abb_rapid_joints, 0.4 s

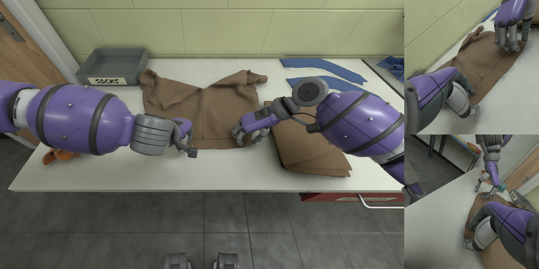R joints 68 49 -46 102 89 -74 -54, 454 -151 819, 0 0 -100, 1 100 0, 29, tips 15 24 125, 21 67 126, 4 68 125, -13 69 121. L joints 113 39 -113 128 29 -68 91, 441 55 819, 0 0 -100, -96 27 0, 30, tips 15 -23 124, 21 -68 125, 4 -68 125, -13 -69 122. Torso joints 390. Base. Head 0 55. Camera 171 0 1259, 57 0 -82, 0 -100 0
T_ROB_R: MoveAbsJ [67.9,49.1,-45.6,102.3,89.3,-73.7,-53.7], vmax, fine, tool0;
T_ROB_R: g_MoveTo 29.0;
T_ROB_R: Set_thumb [15.3,23.7,124.5];
T_ROB_R: Set_index [20.8,67.1,125.6];
T_ROB_R: Set_middle [3.9,68.3,125.3];
T_ROB_R: Set_ring [-12.5,68.6,121.5];
T_ROB_L: MoveAbsJ [113.4,39.1,-113.4,127.5,29.5,-68.1,91.2], vmax, fine, tool0;
T_ROB_L: g_MoveTo 29.8;
T_ROB_L: Set_thumb [15.0,-23.4,124.1];
T_ROB_L: Set_index [20.8,-68.2,125.3];
T_ROB_L: Set_middle [3.8,-68.2,124.8];
T_ROB_L: Set_ring [-12.5,-68.7,121.9];
Set_torso [390.4];
Set_base [0.0,0.0,0.0];
Set_head [0.1,54.9];

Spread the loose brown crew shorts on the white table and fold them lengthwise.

T_ROB_R: g_MoveTo 14.0;
T_ROB_R: Set_thumb [15.4,31.2,124.6];
T_ROB_R: Set_index [20.8,57.5,125.7];
T_ROB_R: Set_middle [3.9,60.3,125.4];
T_ROB_R: Set_ring [-12.5,60.5,121.5];
T_ROB_L: g_MoveTo 17.9;
T_ROB_L: Set_thumb [15.1,-29.1,124.1];
T_ROB_L: Set_index [20.8,-60.2,125.4];
T_ROB_L: Set_middle [3.9,-61.7,124.9];
T_ROB_L: Set_ring [-12.5,-59.1,121.9];
Set_base [0.0,-0.2,0.0];
